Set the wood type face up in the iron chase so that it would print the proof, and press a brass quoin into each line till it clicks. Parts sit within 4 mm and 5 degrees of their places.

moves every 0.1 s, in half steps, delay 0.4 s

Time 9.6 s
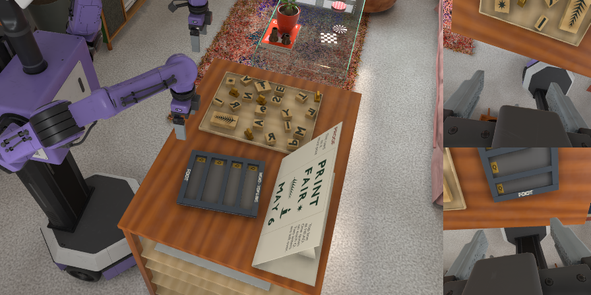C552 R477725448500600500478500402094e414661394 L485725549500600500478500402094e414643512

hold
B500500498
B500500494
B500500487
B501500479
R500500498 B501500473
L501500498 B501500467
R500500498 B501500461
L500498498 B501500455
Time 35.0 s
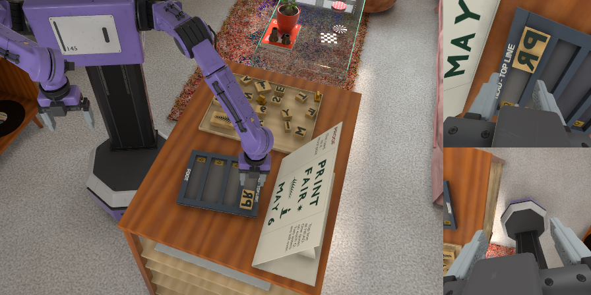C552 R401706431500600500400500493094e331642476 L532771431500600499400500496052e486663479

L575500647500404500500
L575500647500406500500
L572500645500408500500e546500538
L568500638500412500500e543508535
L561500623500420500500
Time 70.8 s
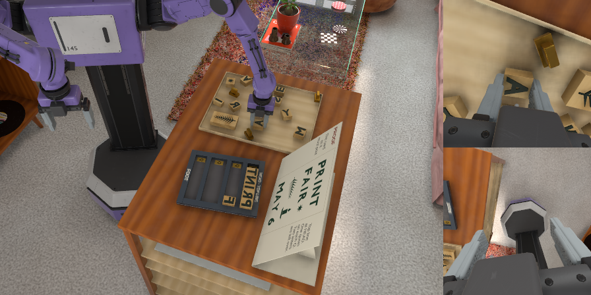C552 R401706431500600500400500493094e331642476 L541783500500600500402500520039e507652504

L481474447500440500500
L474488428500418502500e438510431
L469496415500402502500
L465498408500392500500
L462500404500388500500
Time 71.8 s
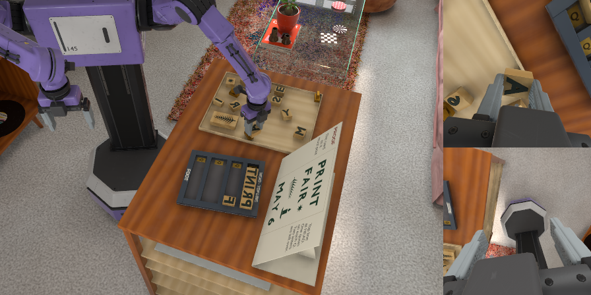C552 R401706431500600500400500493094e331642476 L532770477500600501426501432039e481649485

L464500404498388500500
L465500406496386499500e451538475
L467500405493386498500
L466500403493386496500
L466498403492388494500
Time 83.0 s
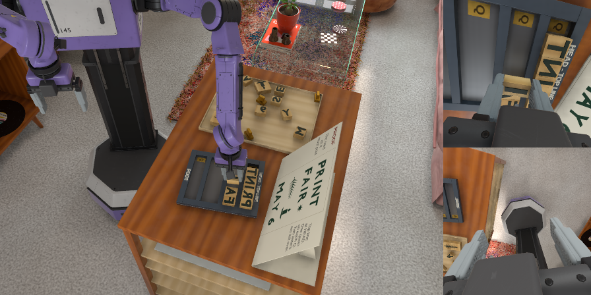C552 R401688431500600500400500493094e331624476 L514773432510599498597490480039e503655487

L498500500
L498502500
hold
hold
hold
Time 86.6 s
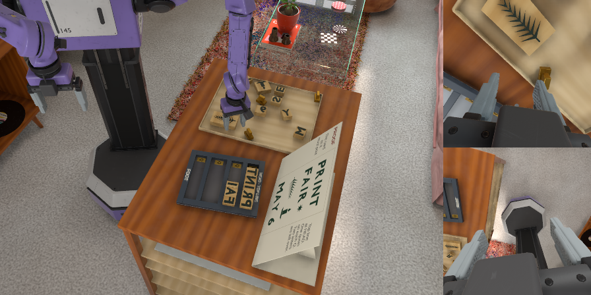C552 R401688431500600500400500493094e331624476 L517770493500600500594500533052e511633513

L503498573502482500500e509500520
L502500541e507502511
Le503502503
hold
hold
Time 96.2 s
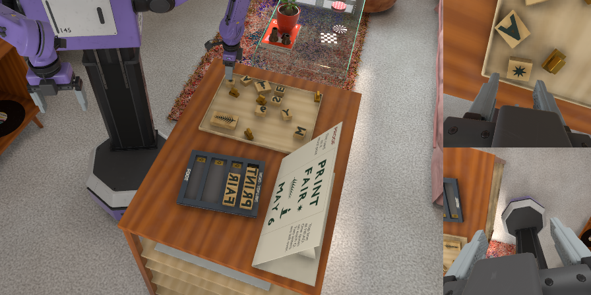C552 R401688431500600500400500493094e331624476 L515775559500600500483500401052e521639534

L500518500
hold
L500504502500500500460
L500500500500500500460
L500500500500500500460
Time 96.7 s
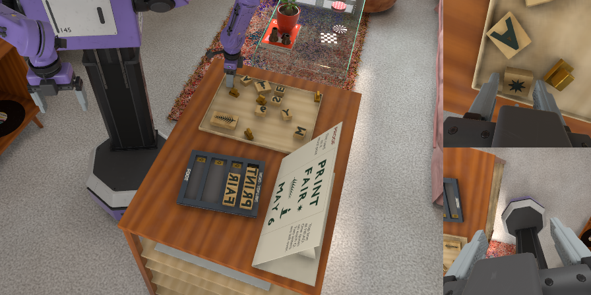C552 R401688431500600500400500493094e331624476 L515783558500600500484500401052e524649531

L500500500500500500490
L500496500500500500490
L500470500500500498490e489478478
L500446498e479456464
L499436488500494500500
L499442469500488500500
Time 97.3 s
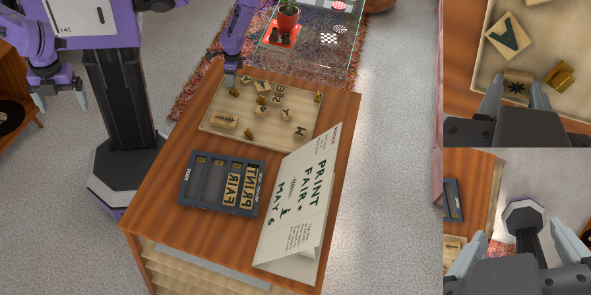C552 R401688431500600500400500493094e331624476 L515783558500600500484500401039e525649532

L500460442500478502500e470442485
L502474413500468500500e471448491
L502488382500454500500e472458486
L501494360500446500500e474470469
L502498347498440500500e475482455
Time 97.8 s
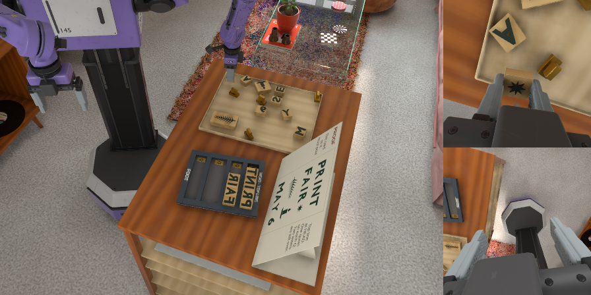C552 R401688431500600500400500493094e331624476 L515773555500600500488500401039e519638525

L501498343498440500500
L501500341498440500500
L501500341498440500500
L501500341498438500500
L501498341498438500500
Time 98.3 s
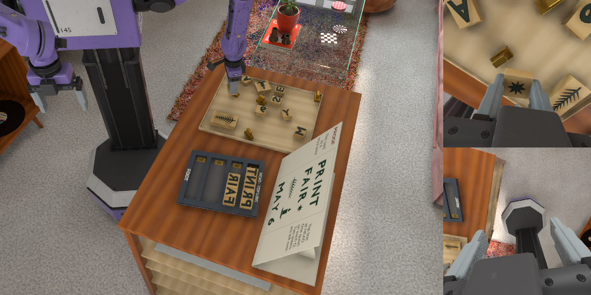C552 R401688431500600500400500493094e331624476 L516770528501600500526500403039e513632517

L503498341496438499500
L503498341495440497500
L503500343494440493500e449524424
L503500345494440493500
L503502353494442491500
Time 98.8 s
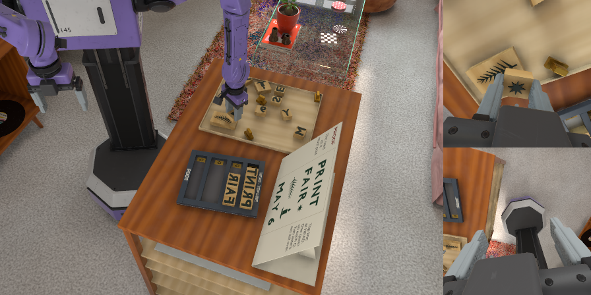C552 R401688431500600500400500493094e331624476 L516770496500600501563500423039e506632505

L505506367494448491500
L503514394496460491500
L502518425496472493500
L502514458497484495500
L502506483
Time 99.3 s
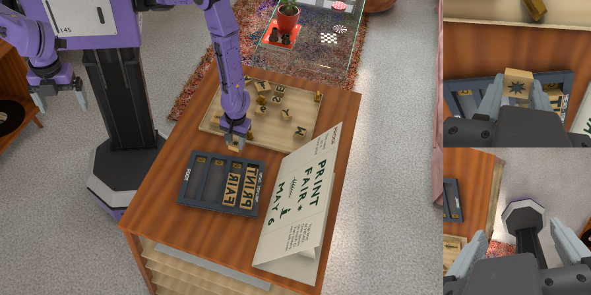C552 R401688431500600500400500493094e331624476 L517771459506600499593494463039e492640485

hold
hold
hold
L500512500
L500524500
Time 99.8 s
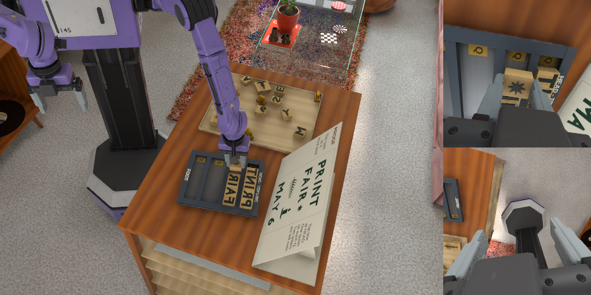C552 R401688431500600500400500493094e331624476 L517774446510599498597490480039e486645479

L498528500
L496524501
L494518501500500502500
L494514499501500504500
L497516497503500512500
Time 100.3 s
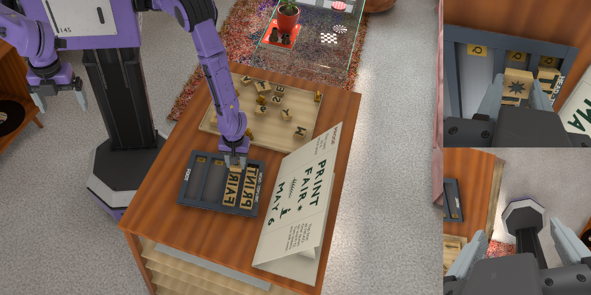C552 R401688431500600500400500493094e331624476 L517776446510599498597490480039e487648478

L501518494505500519500
L501516496504500517500
L501510496500500510510
L499502496499500502507
L500496500
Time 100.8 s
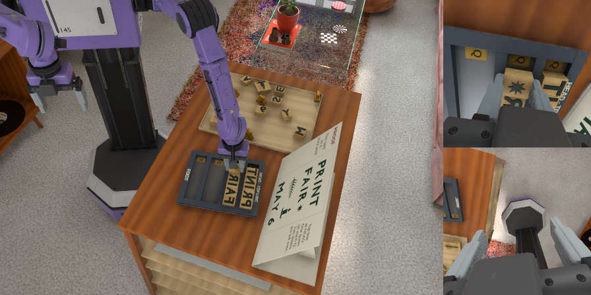C552 R401688431500600500400500493094e331624476 L517780445506600499598494480039e490652479

L500478502
L501458506
L499446513500508500500
L494448528500520500522
L490460552500540500500
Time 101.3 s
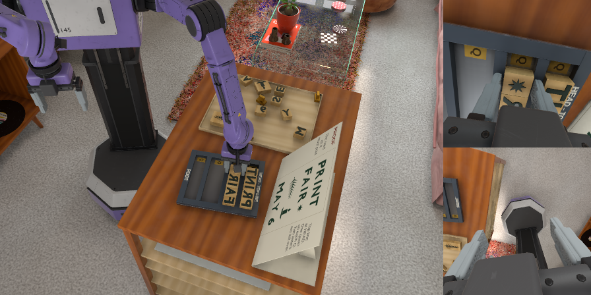C552 R401688431500600500400500493094e331624476 L517781445500600500598500480046e493653480

L485474576502558500500e527450545
L484486603502580500500e536454553
L480494620502594500500
L477500633500602502500
L473500636500606502500
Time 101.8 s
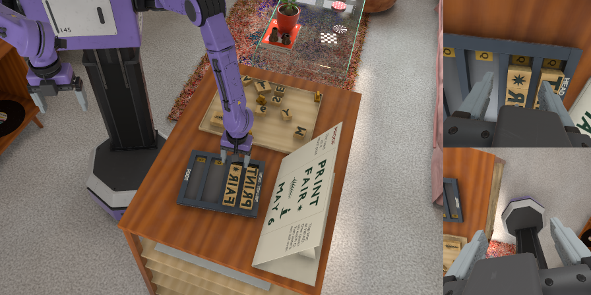C552 R401688431500600500400500493094e331624476 L516771451500600500593500465068e494642486

L473500636500606502500
L475500636502606500500
L477500627502600500500
L478500614502590500500
L483500591502570500500
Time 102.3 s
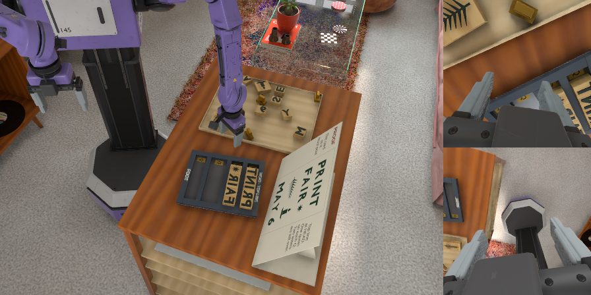C552 R401688431500600500400500493094e331624476 L512770478500600499545499411068e502633498

L487500567502550500500
L492500537500528502500
hold
hold
L500500502502500500500
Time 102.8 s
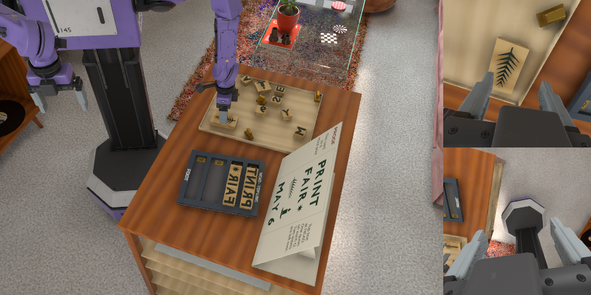C552 R401688431500600500400500493094e331624476 L508770502500600500482500402068e502632500

hold
hold
L505528495e500532473
L511556493500498500500e506560457
L511570493e510574454
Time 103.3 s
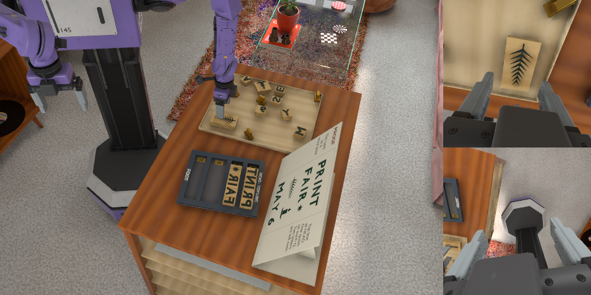C552 R401688431500600500400500493094e331624476 L507770507500600500470500405068e502632500

L505562497e508564465
L501540498e503544479
L500520500e501524487
Le499510494
L500502500500500498460
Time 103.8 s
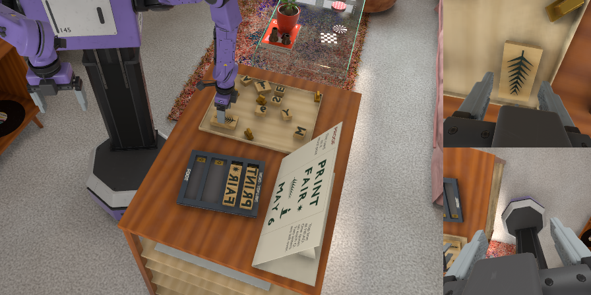C552 R401688431500600500400500493094e331624476 L508778506500600501471501404068e503640494

L500502500500500500460
L500502500500500500460
L500502500500500500490
L500496500500500500490
L500472500500500500490
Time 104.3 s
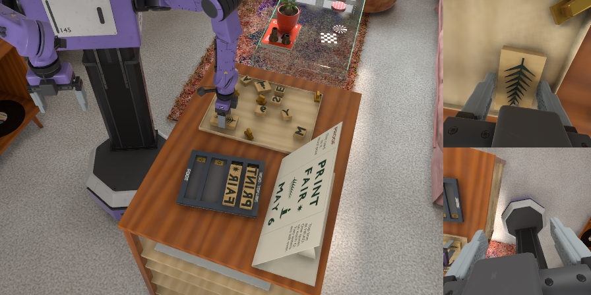C552 R401688431500600500400500493094e331624476 L508783505500600500471500404055e503646491

L500446498
L497436488500506500500
L494442475500514500500
L491458447500530500500
L489474420500544500500
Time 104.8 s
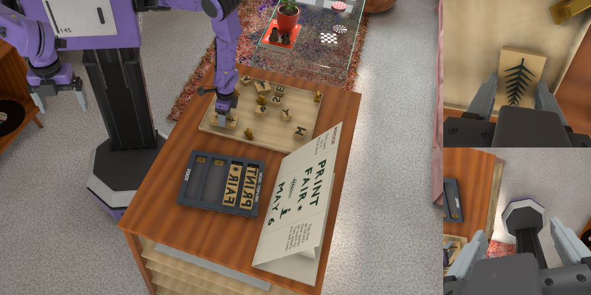C552 R401688431500600500400500493094e331624476 L508781505500600500471500404055e503641493

L486488390500560500500
L482494368500570500500
L480498359500576500500
L479498355498578500500
L479498355500578498500
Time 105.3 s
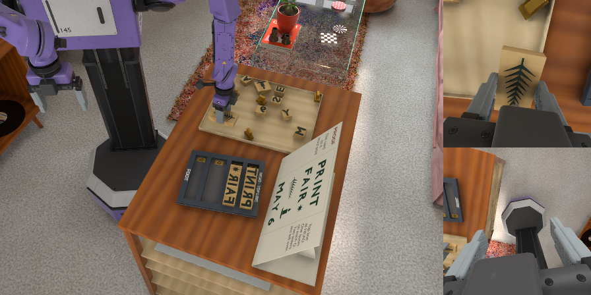C552 R401688431500600500400500493094e331624476 L507771497500600500457500410055e501632498

L481498354499578496500e520558481
L481498354501578496500
L481498354501578494500
L481500363501572494500
L482506377499566494500
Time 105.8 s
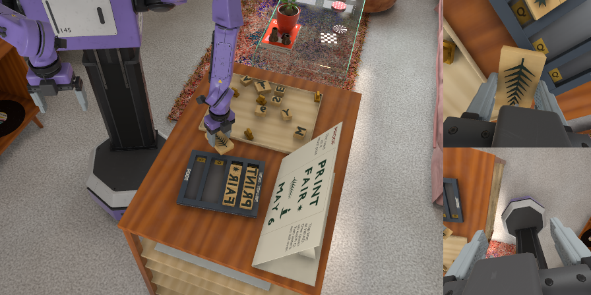C552 R401688431500600500400500493094e331624476 L502771464501600501412501453055e506641498

L485514403497552495500
L489518431497538495500
L495514462497522497500
hold
L499502496
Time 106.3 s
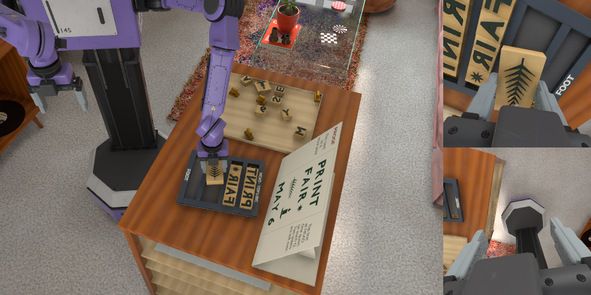C552 R401688431500600500400500493094e331624476 L498771434505600501400505507055e503654487

L498500500
hold
L500502500
L500512500e501512498
L500524502e501522494
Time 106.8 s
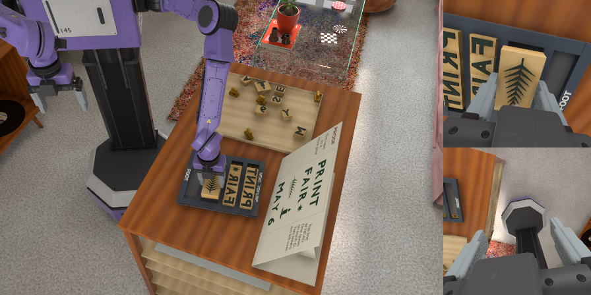C552 R401688431500600500400500493094e331624476 L497773427507600498402507520055e501657485

L499528502e498524492
L497526503
L494518501
L492514500500500502500
L495514497502500508500
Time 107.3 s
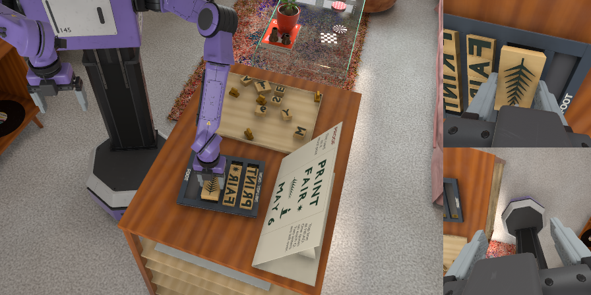C552 R401688431500600500400500493094e331624476 L497777427507600499402507520055e501660484

L499516494503500514500
L501514494503500514500
L499510496502500508510
L500502498499500502507
L500498500
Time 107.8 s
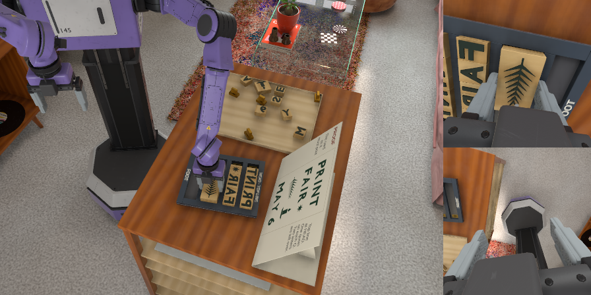C552 R401688431500600500400500493094e331624476 L496781427504600500402504520055e501664484

L500478502
L503458505
L506446517500494500500
L512448532500486500506
L522460558502472500500e534452545
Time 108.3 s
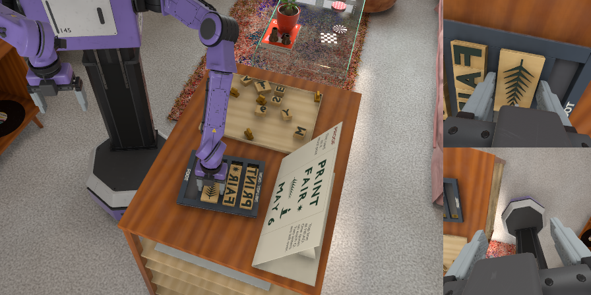C552 R401688431500600500400500493094e331624476 L496781426500600500402500521062e502666484

L535474586502460500500
L547486618502448500500
L555496643500438500500
L559500657500430502500
L560500662500428502500e529448584
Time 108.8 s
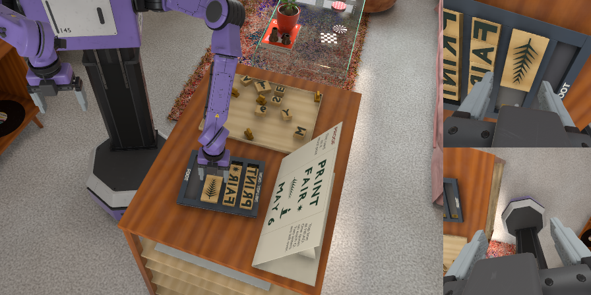C552 R401688431500600500400500493094e331624476 L500771435501600500400501506068e508655492

L560500662502428501500e519450578
L560500662502428500500e508452568
L562502662502428500500
L564500661502426500500
L564500661502428500500
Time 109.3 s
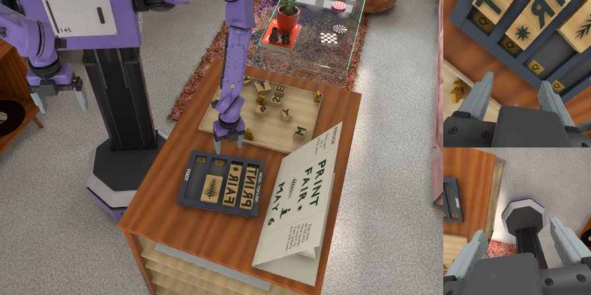C552 R401688431500600500400500493094e331624476 L512770464500600499407500462068e515645507

L564500661502428500500
L564500661502428500500e509486572
L561500656502430500500e508492574
L553500635501440498500e504496552
L544500613502450500500e503502530
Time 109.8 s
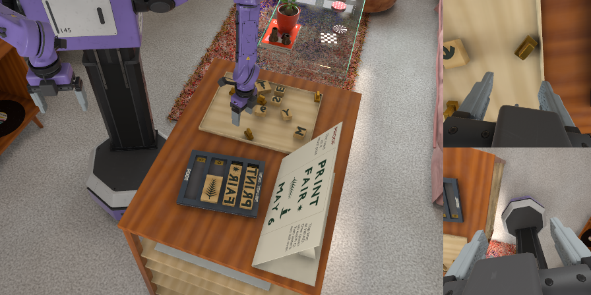C552 R401688431500600500400500493094e331624476 L527770503500600499446499416068e517635525

L538498598502458500500e502502510
L538498596502456500500e503506505
L542500605500452498500e506510507
L542500607500452498500e509516510
L538498590500460498500e508516508
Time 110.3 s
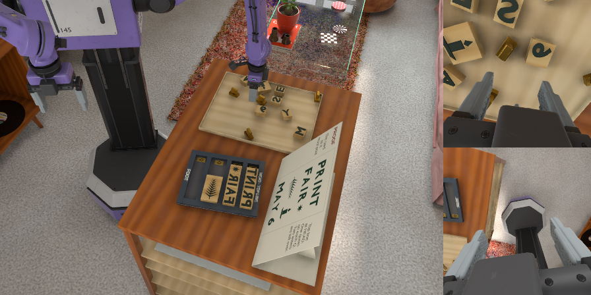C552 R401688431500600500400500493094e331624476 L538770532499600500488500401068e518634536

L525498562500472500500e508512506
L512500532e505508503
hold
hold
hold
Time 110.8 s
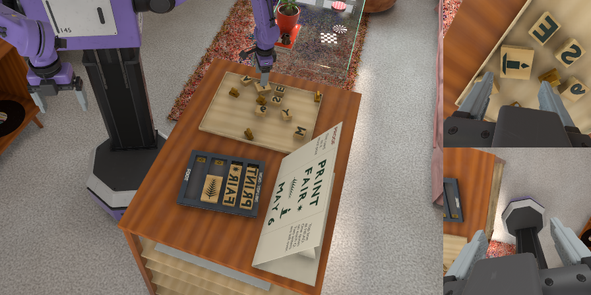C552 R401688431500600500400500493094e331624476 L546770551500600500518500402068e519636538

hold
L505514488500496500500
L510528481500494500500e512526483
L508544482e518540479
L504550491e519544485
L499550496e517544494
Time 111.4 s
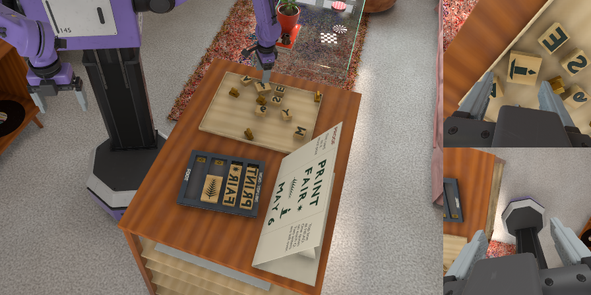C552 R401688431500600500400500493094e331624476 L547770554500600500522500402068e520638538

L500542500e514538497
L500530500e509528496
L500516500e505516495
L500508498e503510495
L500504500500500498460e501504494
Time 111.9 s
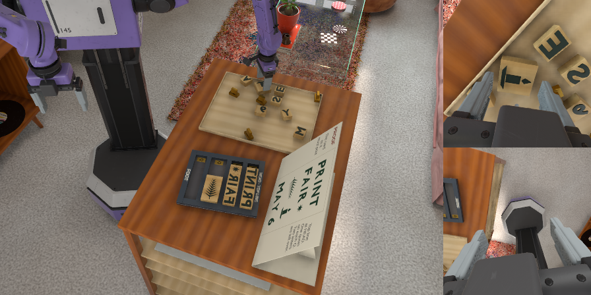C552 R401688431500600500400500493094e331624476 L549779551499600500524500403068e524645535

L500502500500500498460e501504496
L498500500500500500460e500500498
L500500500500500500490
L500494500500500500490
L500470500500500500490e491478482
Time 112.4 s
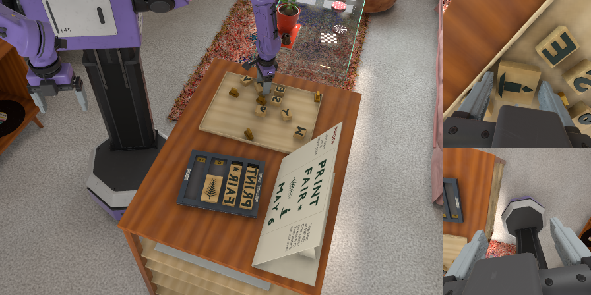C552 R401688431500600500400500493094e331624476 L549783551500600500524500403055e525650534

L500446498e482458467
L493436487500496500500
L485442473500492500500
L474458445500484500500
L464474420500476500500
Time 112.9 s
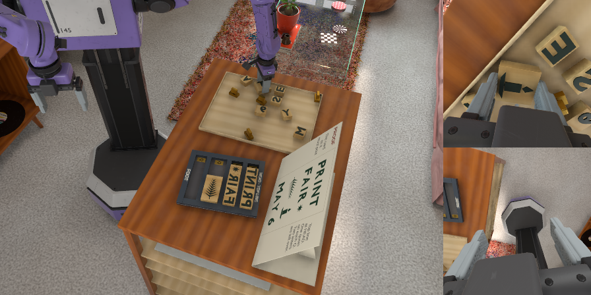C552 R401688431500600500400500493094e331624476 L549781551500600500524500403055e523646531

L451488391500466502500
L442494370500460502500
L435498357500456500500
L432498354500456500500
L432500354498456500500
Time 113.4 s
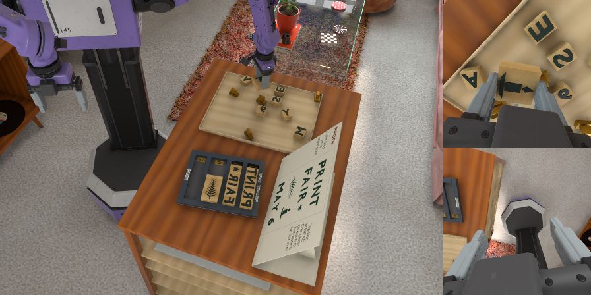C552 R401688431500600500400500493094e331624476 L544771541501600500535500406055e517637522

L432500354498456500500
L434500354498454500500
L433500352498454500500
L433500352498456499500
L432500354497456497500
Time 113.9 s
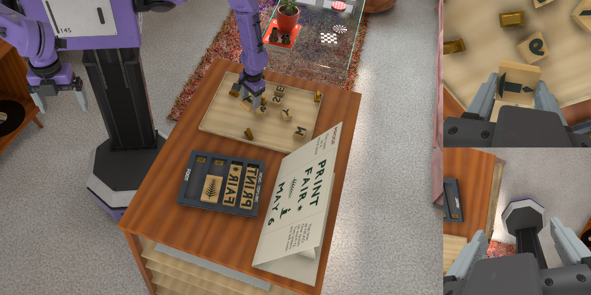C552 R401688431500600500400500493094e331624476 L530770509501600501564500423055e504635500

L434498354495454497500
L436500355495454495500
L440502362497458495500
L443508376497462495500
L456514402497470495500
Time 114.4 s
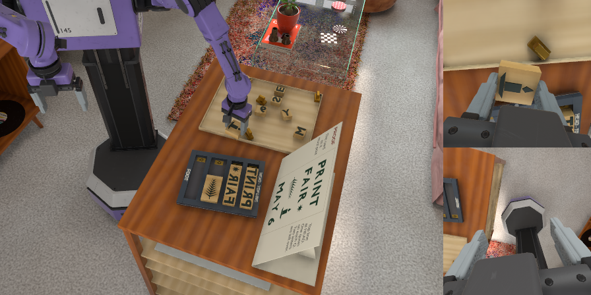C552 R401688431500600500400500493094e331624476 L515770477502600500586498449055e478639478

L469518431497478495500e442542483
L482512461e465528490
L494506483500494498500e483514496
hold
hold
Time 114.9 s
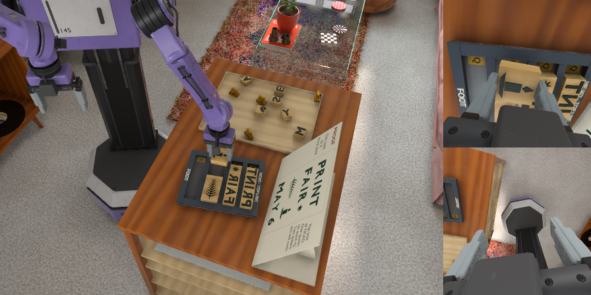C552 R401688431500600500400500493094e331624476 L503772451506600499596494474055e458647472

hold
L500512502
L500524500
L498530500
L498524499
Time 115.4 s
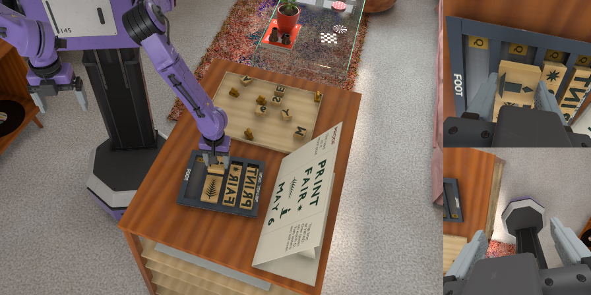C552 R401688431500600500400500493094e331624476 L501773446507600499598493480055e454650470

L494518501
L494514501499500504500
L495516497500500510500
L501518494501500514500
L501516494503500512500
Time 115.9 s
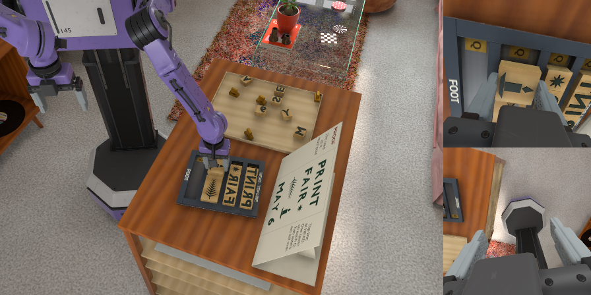C552 R401688431500600500400500493094e331624476 L501779446507600499598493480055e455654469

L501508496501500506510
L499502496500500502507
hold
hold
L502496501
